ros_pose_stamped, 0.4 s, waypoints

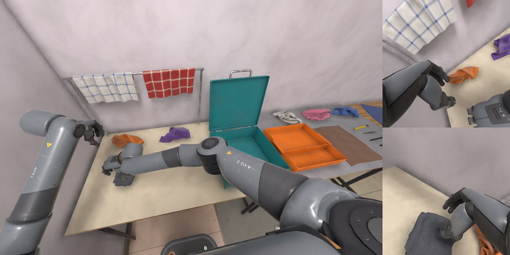R 491 317 56, 5 20 -98, 23 95 21, 48, tips 17 12 123, 26 76 125, 6 76 125, -15 76 121. L 572 341 237, 0 0 -100, -100 -2 0, 40, tips 17 -18 124, 26 -75 125, 6 -75 125, -15 -75 121. Base. Head -10 45. Camera 130 -13 683, 70 -12 -71, -17 -98 0
right_pose: {position: {x: 0.4909, y: 0.3174, z: 0.0557}, orientation: {x: 0.116, y: 0.988, z: 0.103, w: 0.012}}
right_gripper: {position: 0.0477}
right_thumb: {thumb_x: 0.0169, thumb_y: 0.0119, thumb_z: 0.1235}
right_index: {index_x: 0.0262, index_y: 0.0760, index_z: 0.1246}
right_middle: {middle_x: 0.0056, middle_y: 0.0761, middle_z: 0.1246}
right_ring: {ring_x: -0.0152, ring_y: 0.0763, ring_z: 0.1210}
left_pose: {position: {x: 0.5722, y: 0.3408, z: 0.2367}, orientation: {x: -0.713, y: 0.701, z: -0.002, w: 0.001}}
left_gripper: {position: 0.0402}
left_thumb: {thumb_x: 0.0171, thumb_y: -0.0181, thumb_z: 0.1239}
left_index: {index_x: 0.0261, index_y: -0.0747, index_z: 0.1246}
left_middle: {middle_x: 0.0056, middle_y: -0.0750, middle_z: 0.1248}
left_ring: {ring_x: -0.0151, ring_y: -0.0754, ring_z: 0.1211}
base: {forward: 0.0000, left: 0.0000, turn_left: 0.000}
head: {pan: -0.174, tilt: 0.786}

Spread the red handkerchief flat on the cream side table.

right_pose: {position: {x: 0.4903, y: 0.3207, z: 0.0832}, orientation: {x: 0.115, y: 0.988, z: 0.105, w: 0.014}}
right_gripper: {position: 0.0435}
right_thumb: {thumb_x: 0.0169, thumb_y: 0.0166, thumb_z: 0.1234}
right_index: {index_x: 0.0266, index_y: 0.0763, index_z: 0.1245}
right_middle: {middle_x: 0.0056, middle_y: 0.0765, middle_z: 0.1245}
right_ring: {ring_x: -0.0156, ring_y: 0.0766, ring_z: 0.1210}
left_pose: {position: {x: 0.5721, y: 0.3405, z: 0.2365}, orientation: {x: -0.713, y: 0.701, z: -0.002, w: 0.001}}
left_thumb: {thumb_x: 0.0164, thumb_y: -0.0185, thumb_z: 0.1242}
left_index: {index_x: 0.0258, index_y: -0.0749, index_z: 0.1253}
left_middle: {middle_x: 0.0056, middle_y: -0.0747, middle_z: 0.1247}
left_ring: {ring_x: -0.0149, ring_y: -0.0757, ring_z: 0.1211}
